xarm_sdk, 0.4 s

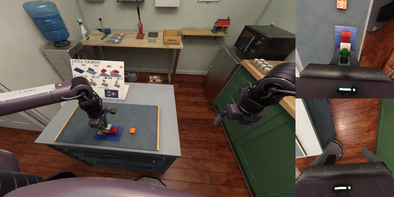R 438 -335 206, 0 0 -100, 0 -100 0, 110. L 381 304 111, 0 0 -100, -100 -6 0, 30. Base. Camera 133 12 668, 66 10 -75, 16 -99 0
right.set_servo_cartesian([438.2, -334.5, 206.1, 180.0, 0.1, 0.0])
right.set_gripper_position(850)
left.set_servo_cartesian([381.2, 304.2, 110.7, 179.9, 0.0, -86.7])
left.set_gripper_position(235)
base.move(0.0, 0.0, 0.0)

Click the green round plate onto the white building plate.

right.set_servo_cartesian([438.5, -334.5, 205.8, 179.9, 0.1, 0.0])
left.set_servo_cartesian([381.3, 304.1, 111.0, 179.8, 0.0, -87.0])
left.set_gripper_position(328)
